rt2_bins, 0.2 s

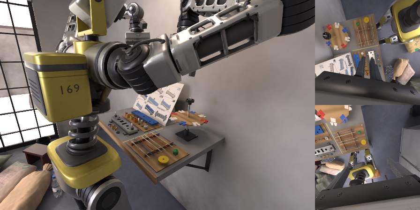R 258 -179 395, -17 3 -98, -16 -99 0, 110. L 304 86 415, -2 -14 -99, -83 56 -6, 14. Base. Camera -196 -496 454, 70 64 -32, 68 -73 3

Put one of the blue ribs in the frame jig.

0 128 128 128 128 128 128 0 135 127 105 121 142 194 224 128 128 128
